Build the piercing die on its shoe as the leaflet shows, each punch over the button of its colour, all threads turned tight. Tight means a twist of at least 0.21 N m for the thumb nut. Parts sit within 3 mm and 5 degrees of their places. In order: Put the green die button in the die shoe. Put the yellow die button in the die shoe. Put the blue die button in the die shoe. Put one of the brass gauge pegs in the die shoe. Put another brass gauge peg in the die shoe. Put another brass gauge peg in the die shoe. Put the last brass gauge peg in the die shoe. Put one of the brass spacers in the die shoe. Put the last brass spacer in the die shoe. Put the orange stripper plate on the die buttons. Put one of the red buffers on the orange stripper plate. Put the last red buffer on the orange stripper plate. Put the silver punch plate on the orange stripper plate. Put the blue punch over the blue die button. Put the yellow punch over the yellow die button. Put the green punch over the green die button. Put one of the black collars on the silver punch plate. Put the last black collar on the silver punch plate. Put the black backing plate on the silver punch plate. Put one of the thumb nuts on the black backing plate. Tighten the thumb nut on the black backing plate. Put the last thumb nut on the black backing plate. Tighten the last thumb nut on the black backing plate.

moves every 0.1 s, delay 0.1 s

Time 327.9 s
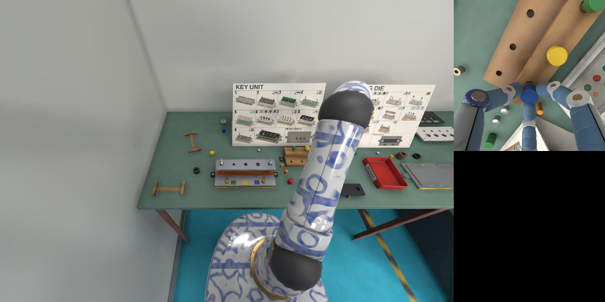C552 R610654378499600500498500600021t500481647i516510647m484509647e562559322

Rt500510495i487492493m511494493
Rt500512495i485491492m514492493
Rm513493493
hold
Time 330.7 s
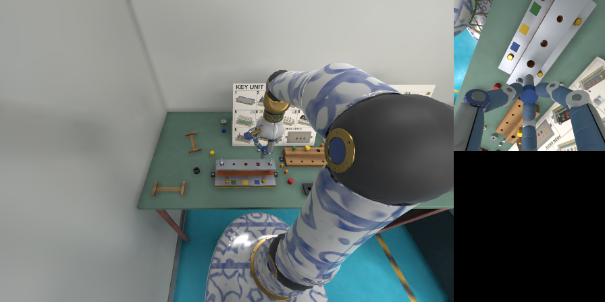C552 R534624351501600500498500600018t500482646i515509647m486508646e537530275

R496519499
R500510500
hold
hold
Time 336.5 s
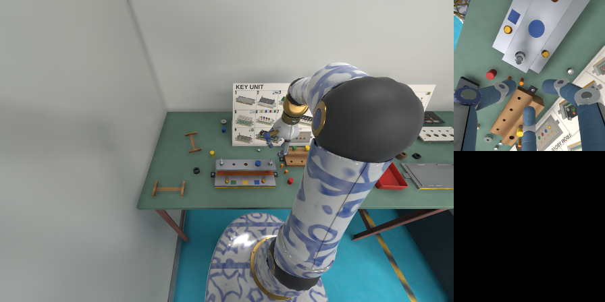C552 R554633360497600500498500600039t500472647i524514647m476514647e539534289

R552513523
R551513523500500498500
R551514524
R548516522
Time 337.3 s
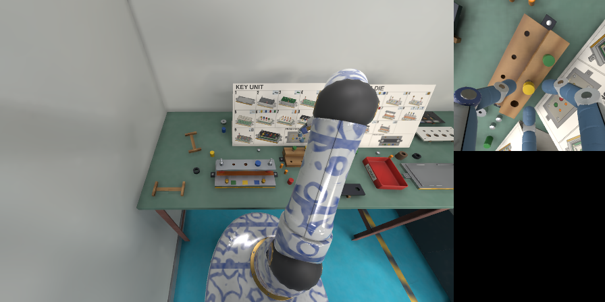C552 R593645377499600499498501600039t500472647i524514647m476514647e554549315

R502508501501500499500
hold
R500500500
R500500500
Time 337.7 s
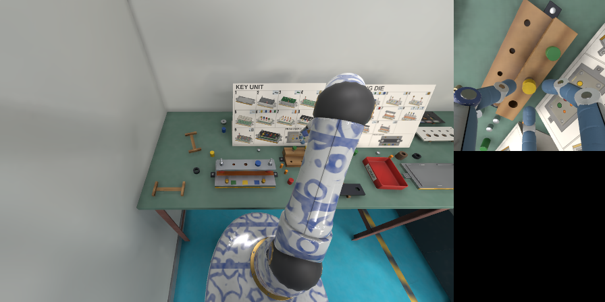C552 R595649378500600500498500600039t500472647i524514647m476514647e555551316

hold
hold
R500502500
R501507501t500502500i498499500m501499500
R501510501i498499499m502499499
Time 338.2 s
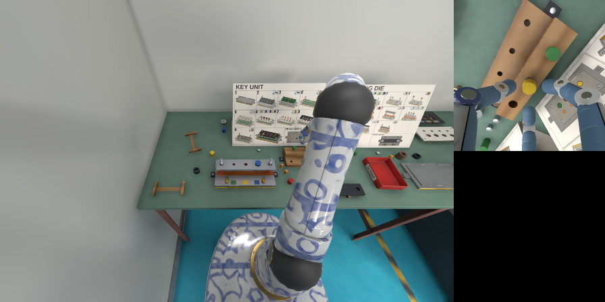C552 R595649378500600500498500600039t500472647i524514647m476514647e555551317

R500510500t500505499i494496498m506497498
R500508500t500503500i497498500m503499500
R500506500t500503499i497498499m503498499
Rt500500501i501501501m499501501
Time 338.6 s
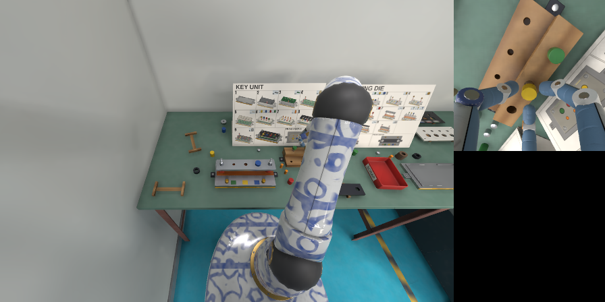C552 R595653378500600500498500600030t500476646i519511646m480512646e556553318

Rm499500501
Rt500500501i501500501
R500500500t500506499i496498500m504498500
hold
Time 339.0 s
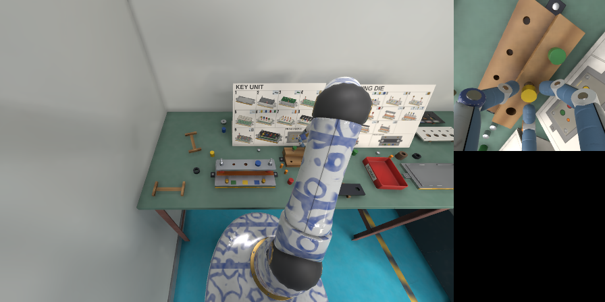C552 R595654378500600500498500600031t500477647i520512647m479512647e556553318

Rt500506500i495497500m505498500
Rt500504500i496497500m504498500
Rt500504500i496497500m504497500
Rt500499500i500500499m504497500
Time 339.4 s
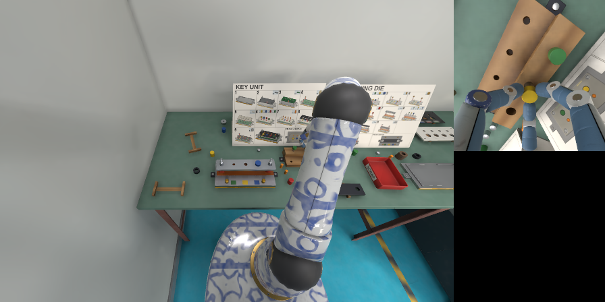C552 R595654378500600500498500600019t500483647i515509647m485509647e556553318

Rt500502499i498498499m501499499
Rt500506497i492495496m506497497
Rt500510496i488493495m509495495
hold
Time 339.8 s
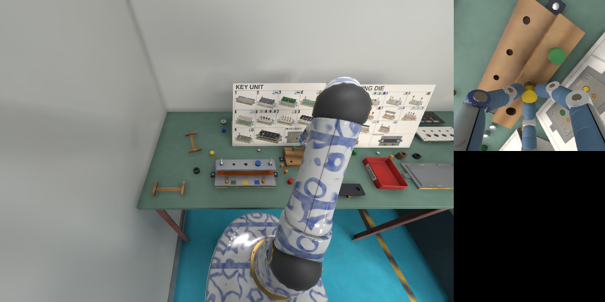C552 R595654378500600500498500600017t500484647i514508647m486508647e556553318

Rm509495495
hold
hold
R500496500
R500491500
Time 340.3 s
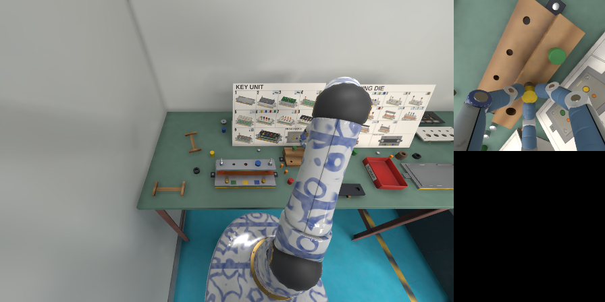C552 R595654378500600500498500600016t500484647i514509647m486508646e556553318

R500484500
R500479500
R500471500t500509496i490492494m510495495
R499465499t500510495i488491493m511494494
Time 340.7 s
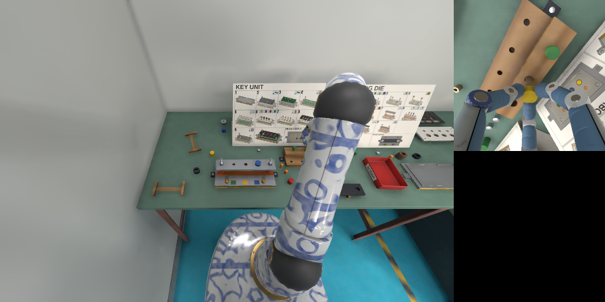C552 R595647378500600500498500600016t500484647i514509647m486508646e555551316

R490461496t500511495i487490492m512493493
R479462492i486490492m513493493
R465471487
R455482483
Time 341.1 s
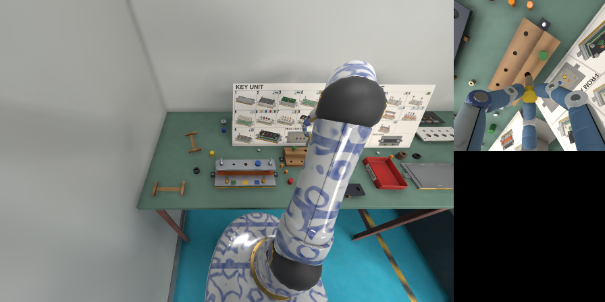C552 R590632376500600501497499600016t500484647i514508647m487508646e552545310

R449490481
R449493481
R448494481
R449494481
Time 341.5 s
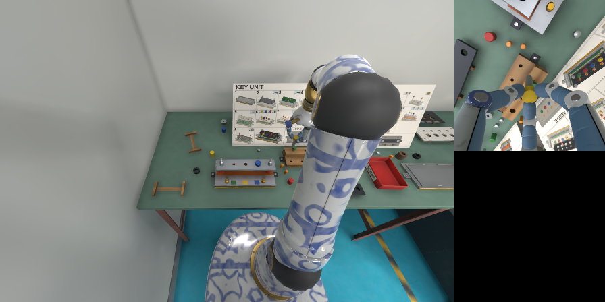C552 R569628368500600501498499600015t500484647i514508647m487508646e543537298

R448494481
R449494481
R449493482
R449493482
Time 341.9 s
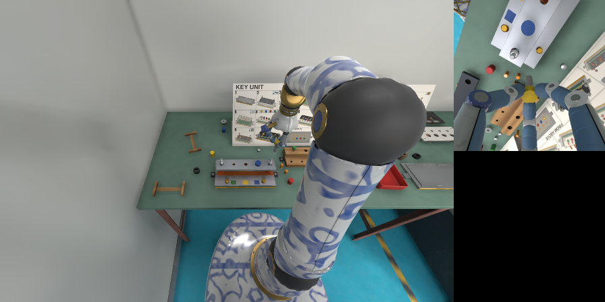C552 R547625360500600501498499600015t500484647i514508647m487508646e538533286

R448495481
R450499482
R458506484
R469513489
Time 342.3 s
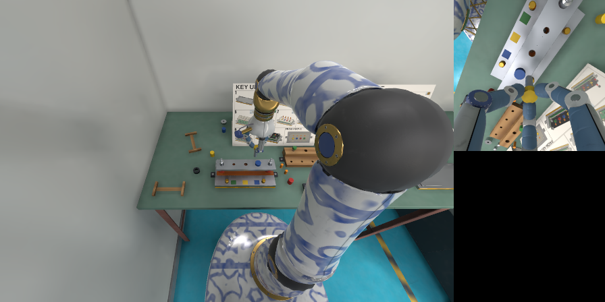C552 R526624353500600501497499600015t500484647i514508647m487508646e536531278

R484516494
R494516498
R499509500
R501503500
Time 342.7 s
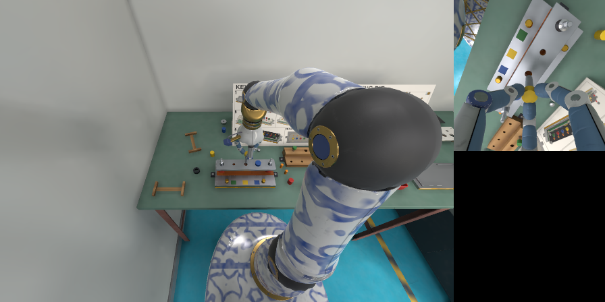C552 R520631351500600500498500600015t500484647i514508647m487508646e534531279

R501500500
hold
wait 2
R500500499501500501500m511493494
R501502498502500503500
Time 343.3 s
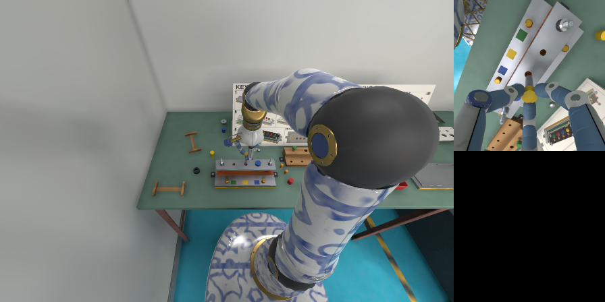C552 R520631351499600500498500600015t500484647i514508647m487508646e534531279

R501504497
R501505498500500502500
R500506500
R500506500
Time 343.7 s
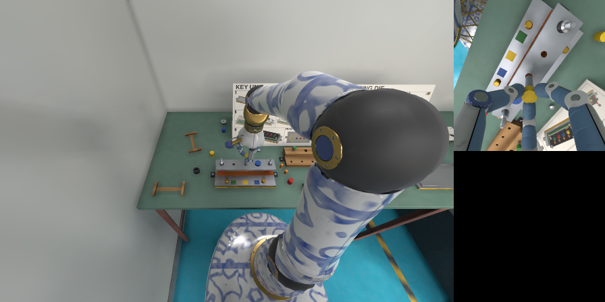C552 R520632350496600502498498600015t500484647i514508647m487508646e534531278

R500505500
R500505500
R500505500
R500506500i487489492
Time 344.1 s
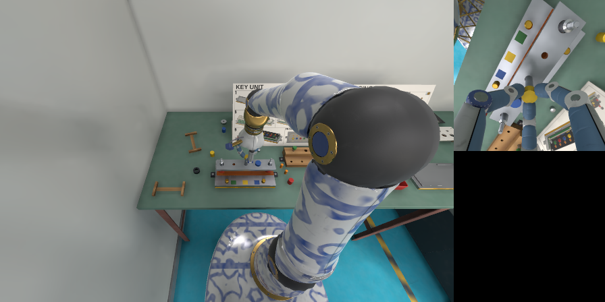C552 R520635350496600501498499600015t500484647i514508647m487508646e534531280

R500506499
R500506500
R500505500
R500505500
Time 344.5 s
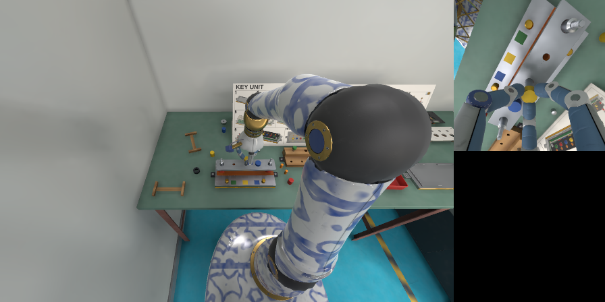C552 R520638350496600501498499600016t500484647i514508647m487508646e534531281

R500505500
R500505500
R500506500
R500506500
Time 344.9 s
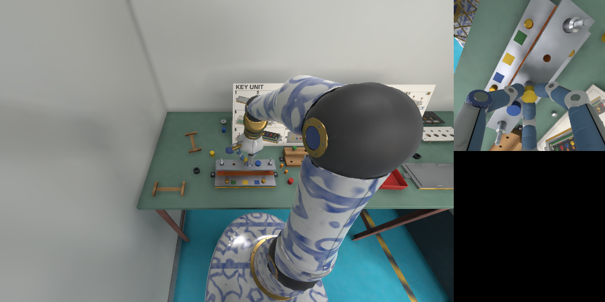C552 R520640350496600501498499600016t500484647i514508647m487508646e533532282

R500505500
R500505500
R500505500
R500506500
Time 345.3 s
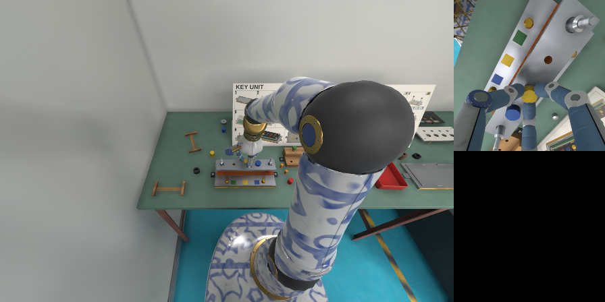C552 R520642350496600501498499600016t500484647i514508647m487508646e533532284

R500506500
R500505500
R500503500
hold
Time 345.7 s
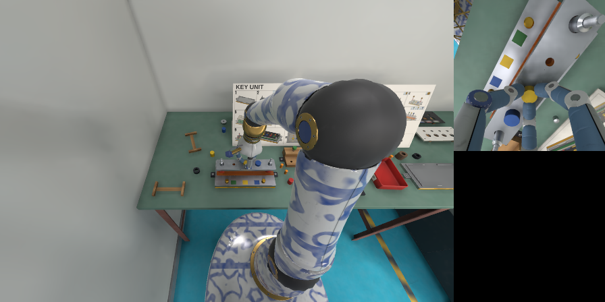C552 R520645350496600501498499600016t500484647i514508647m487508646e533533285

R500500500
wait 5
Rt500508497i491493495m507495497
Rt500502499i498498499m502499499
Rt500499500i501500500m499500500
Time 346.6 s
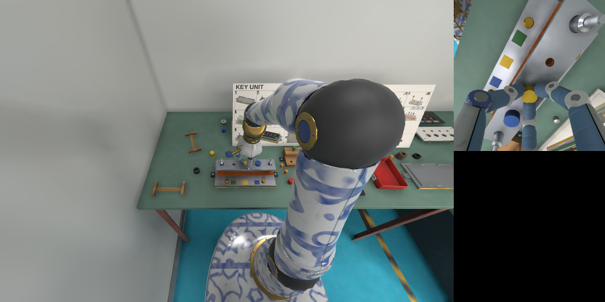C552 R520645350496600501498499600016t500484647i514508647m486508646e533533285

Rt500498500i501500500m499501500
Rt500498500i501500500m498501500
Rt500497500i502501500
Rt500493500i506503499m494504500
Rt500491500i508504499m493504500
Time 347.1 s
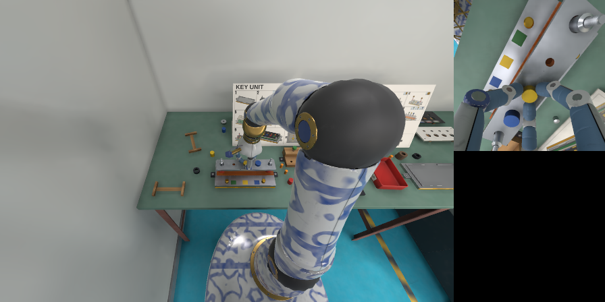C552 R520645350496600501498499600021t500482647i516509647m485509646e533533285

Rt500492500i505503499
Rt500495500m495502500
R500497500t500501500
R500491500m497502501
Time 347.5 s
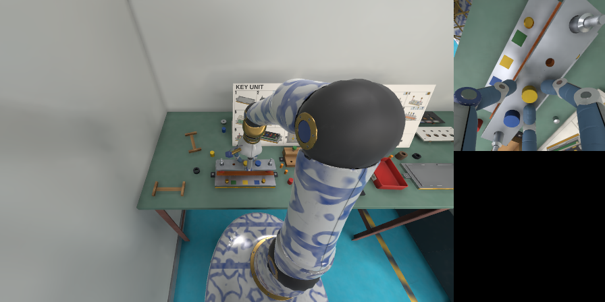C552 R520645350496600501498499600036t500472647i523513646m479512646e533533285

R502482501i498499500m501499500
R509474504t500500501i500500501m501500500
R519473509t500499500
R532480515500500499500t500500499
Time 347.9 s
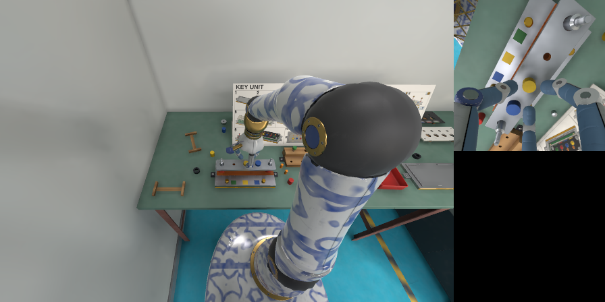C552 R522638351496600502498498600036t500474647i522512646m477513646e534532282

R543488520t500500499
R548494523
R549498523499500499500
R549504523
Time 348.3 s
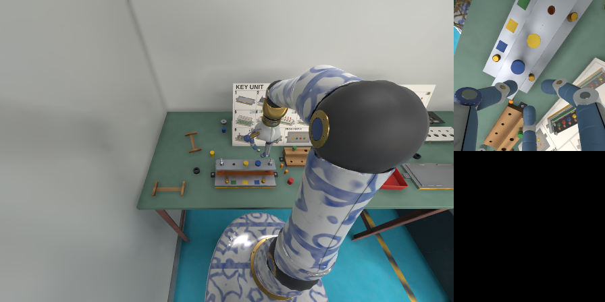C552 R538632358496600501497498600036t500474646i523513647m477513646e536532285

R549509523500500498500
R547513522
R547515522
R546517522
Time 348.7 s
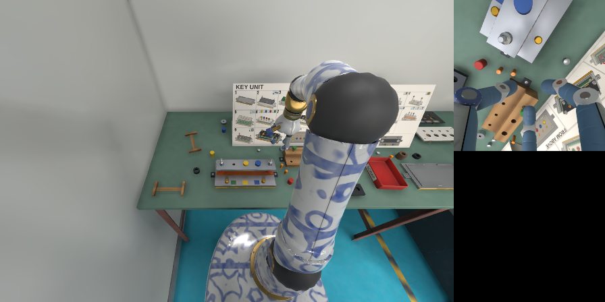C552 R558635368498600500497500600036t500474646i523513647m477513646e540537297

R543519521500500498500
R536520517
R527520513
R516518507
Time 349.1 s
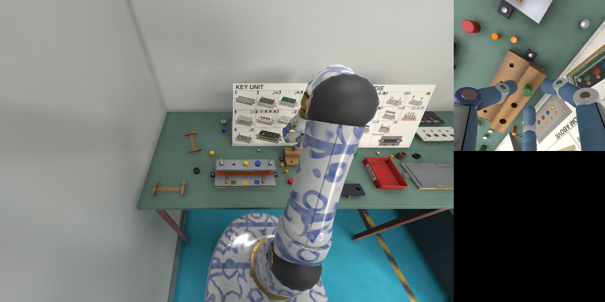C552 R576643376499600500497500600036t500474646i523513647m477513646e547544309

R507515503
R501508501
hold
hold
